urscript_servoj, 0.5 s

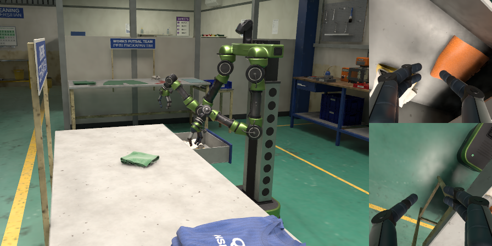R joints 30 20 119 -18 -102 -161, 484 -488 903, 1 0 -100, -53 85 0, 50, tips 0 -34 145, 12 33 146, -12 33 147. L joints -32 -8 124 -30 -85 -126, 428 61 748, 9 -12 -99, 91 42 3, 35, tips 0 27 146, 12 -25 147, -12 -25 146. Torso joints 488. Base. Camera 1231 2202 1441, -31 -92 -23, -95 32 1
servoj([0.5183, 0.3572, 2.0764, -0.3115, -1.7829, -2.8161]) # right
rq_move(153) # right
set_thumb([0.000, -0.034, 0.145]) # right
set_index([0.012, 0.033, 0.146]) # right
set_middle([-0.012, 0.033, 0.147]) # right
servoj([-0.5549, -0.1432, 2.1607, -0.5200, -1.4761, -2.1978]) # left
rq_move(185) # left
set_thumb([0.000, 0.027, 0.146]) # left
set_index([0.012, -0.025, 0.147]) # left
set_middle([-0.012, -0.025, 0.146]) # left
set_torso([0.488])
set_base([0.000, 0.000, 0.0000])

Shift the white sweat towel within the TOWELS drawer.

set_thumb([0.000, -0.035, 0.145]) # right
set_index([0.012, 0.034, 0.146]) # right
set_middle([-0.012, 0.034, 0.147]) # right
servoj([-0.4546, -0.0320, 2.0696, -0.3519, -1.7361, -2.0025]) # left
rq_move(184) # left
set_thumb([0.000, 0.026, 0.146]) # left
set_index([0.012, -0.026, 0.147]) # left
set_base([0.000, 0.000, 0.0001])
